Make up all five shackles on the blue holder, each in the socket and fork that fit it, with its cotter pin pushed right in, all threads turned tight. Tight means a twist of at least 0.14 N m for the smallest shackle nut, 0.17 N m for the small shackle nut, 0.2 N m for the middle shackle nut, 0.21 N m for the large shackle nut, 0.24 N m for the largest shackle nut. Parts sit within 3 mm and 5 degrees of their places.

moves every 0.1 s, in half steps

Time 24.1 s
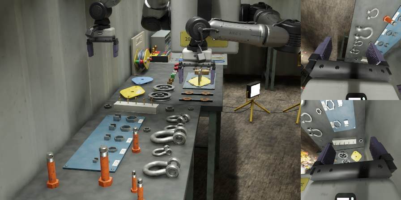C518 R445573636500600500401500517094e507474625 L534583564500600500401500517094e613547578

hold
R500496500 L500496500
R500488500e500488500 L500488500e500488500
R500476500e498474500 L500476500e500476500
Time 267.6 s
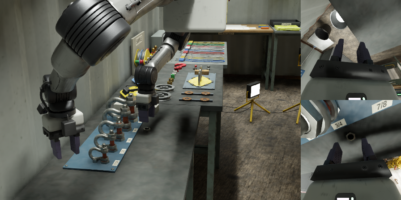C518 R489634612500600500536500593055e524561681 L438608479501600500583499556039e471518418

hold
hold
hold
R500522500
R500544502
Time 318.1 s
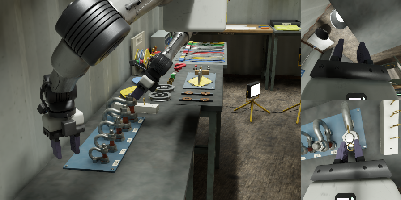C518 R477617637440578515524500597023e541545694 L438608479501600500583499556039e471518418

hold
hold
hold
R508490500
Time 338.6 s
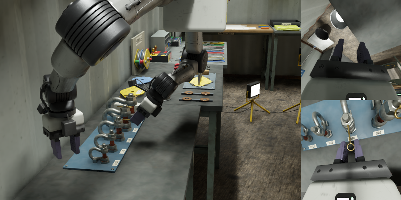C518 R479625583440578514522500597020e541582651 L438608479501600500583499556039e471518418

R492498500
R488498500
R489500502
hold
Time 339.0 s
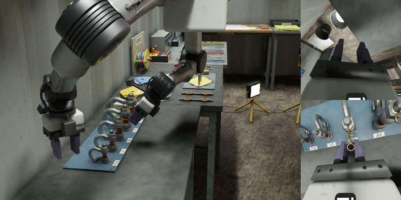C518 R477625583439578514523500597020e540582651 L438608479501600500583499556039e471518418

hold
R500500500
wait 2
R491500502
R481500502
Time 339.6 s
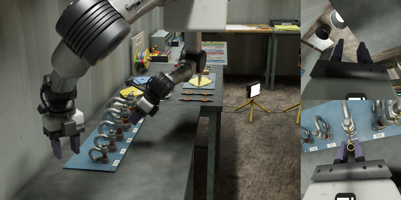C518 R476625584440578514523500597020e539582651 L438608479501600500583499556039e471518418

R474500505
R474498505
R474498507
R474500505e479498504
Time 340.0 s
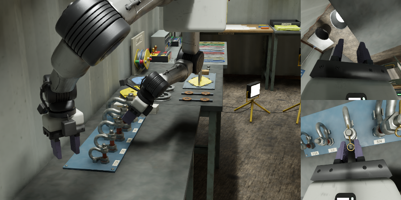C518 R470624585439578514522500597020e536582651 L438608479501600500583499556039e471518418

R481500504
R487500503
R493500503
hold
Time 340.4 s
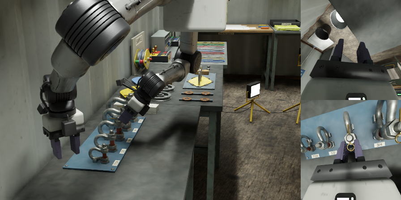C518 R467624585439578514522500597020e534582651 L438608479501600500583499556039e471518418

R500500500
hold
R500500500500500500514
hold
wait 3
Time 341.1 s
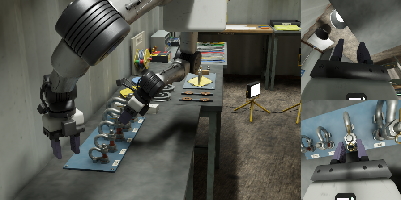C518 R467624586439578514522500597034e534582651 L438608479501600500583499556039e471518418

hold
R502498498
R515482497
R528462493
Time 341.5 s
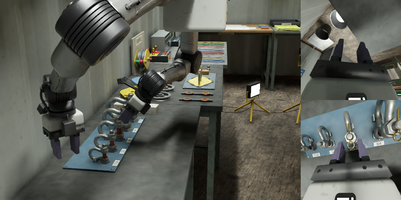C518 R469622585440578514523500597034e534582651 L438608479501600500583499556039e471518418

R532440492
R529428500504494499506e504496509
R518440532523472497500e484480546
R504460572544448495500e466458585
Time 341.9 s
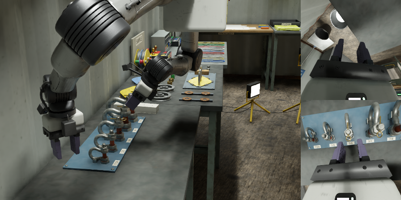C518 R474609589439578514509489599034e535580655 L438608479501600500583499556039e471518418

R498478602562430494500e458434614
R497488614571418492500
R498492618575414491500
R498492620578416489500
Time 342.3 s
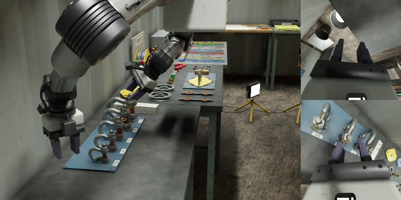C518 R474606613434574516454444569040e528563680 L438608479501600500583499556039e471518418

R500492618580418490500
R498492618582420488500
R498492618582420488500e508390569
R498494620584420487500e517392559
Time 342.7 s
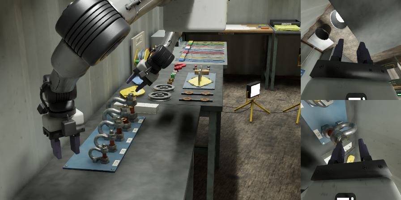C518 R474604638430569518429430492040e528540698 L438608479501600500583499556039e471518418

R500492620584424487500e527398546
R501494616584426487500
R499496612582428486500
R500504608580432486500
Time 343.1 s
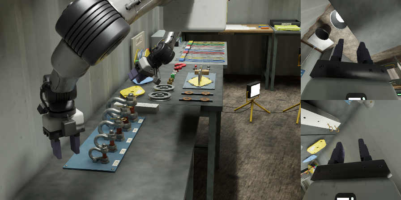C518 R474603659426565520444458429040e535520706 L438608479501600500583499556039e471518418

R500526592568444487500
R500552569553458490500
R499578543534474495500
R501592523519486496500
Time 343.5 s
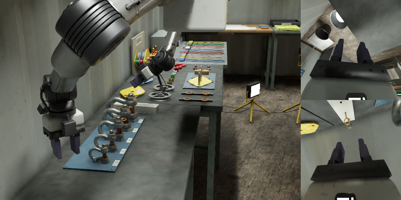C518 R474613675424562521470496405040e536519706 L438608479501600500583499556039e471518418

R500578508509494498500
R500552502
R500526500
hold
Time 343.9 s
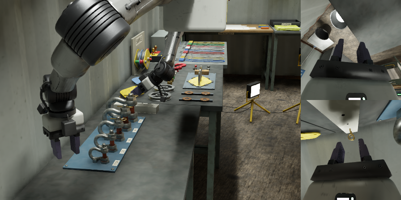C518 R474626676424562522473500404040e532528703 L438608479501600500583499556039e471518418

hold
hold
hold
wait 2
R487510503
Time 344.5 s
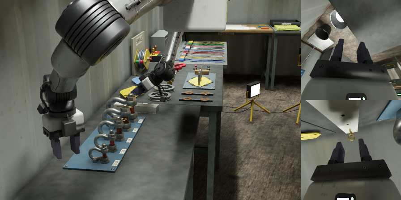C518 R474626676424562522472500404040e532528703 L438608479501600500583499556039e471518418

R474520507e479514494
R465526509e473518492
R467526510
R474522509
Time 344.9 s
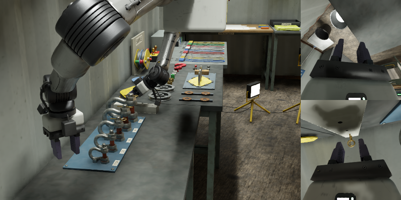C518 R468631678424562522473500404040e528532701 L438608479501600500583499556039e471518418

R480516506
R489508504
hold
R500500500
R500500500500500500460
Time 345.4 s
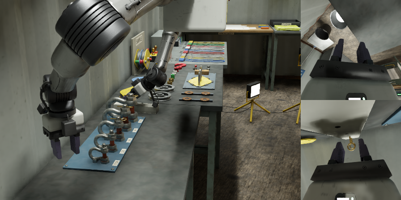C518 R465633679424562522472500404040e526533700 L438608479501600500583499556039e471518418

hold
hold
hold
hold
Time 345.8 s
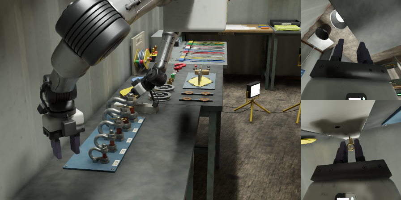C518 R465633679424562522472500404021e526533700 L438608479501600500583499556039e471518418

hold
hold
hold
R500488500
R500474500
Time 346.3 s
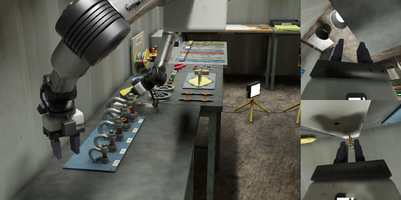C518 R465631679424562522472500404020e526533701 L438608479501600500583499556039e471518418

R500458500
R500448500
R500446500
R500446500
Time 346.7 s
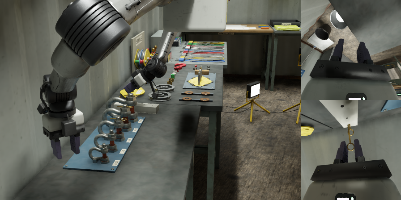C518 R465621679424562522472500404020e530526704 L438608479501600500583499556039e471518418

R499426496498502502500
R502406490493504503500
R503406474485512503500
R505424454474520505500
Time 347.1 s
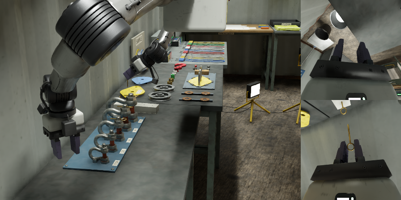C518 R466602675425562522466492406020e536515707 L438608479501600500583499556039e471518418

R508450432462530506500
R511474415451538508500
R514502393441548510500e462558486
R515522377432558513500e448588475
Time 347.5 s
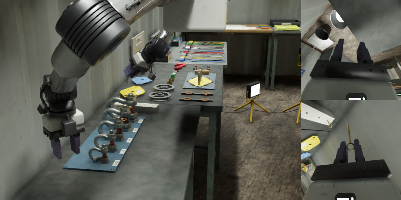C518 R468599655427565520442457430020e534518706 L438608479501600500583499556039e471518418

R517532369428562512500e446606462
R519536367426564511500
R519536367428564512500
R517536367428566512500
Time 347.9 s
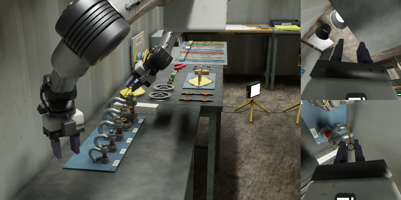C518 R472606627430569518429430494020e524543695 L438608479501600500583499556039e471518418

R517536369431568510500e493622407
R519536367431568508500e503618395
R519536367431570508500e519610386
R519536367431572510500e534600376
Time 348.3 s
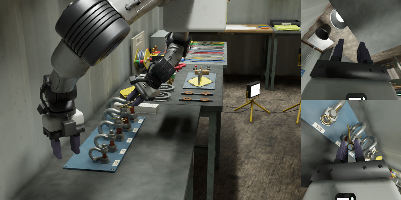C518 R476614599434573517449440561020e525568674 L438608479501600500583499556039e471518418

R519536367432572511500e543586370
R519536367433572509500e548572365
R519534367435572507500e553558360
R518534373438570506500e555542362
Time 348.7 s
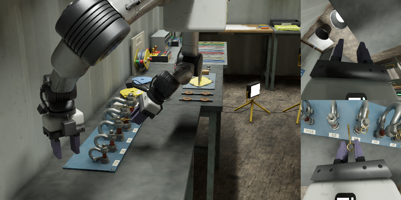C518 R479621571438577515496478597020e535584644 L438608479501600500583499556039e471518418

R515538397450558506500e545526389
R509540428464542505500e528512422
R488530467481520502500
R471514494494506501500
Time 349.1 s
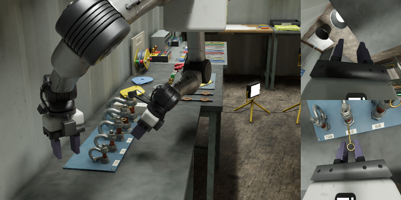C518 R479628558440579514522500598020e541588626 L438608479501600500583499556039e471518418

R463504509
R470500508
R483500505
hold
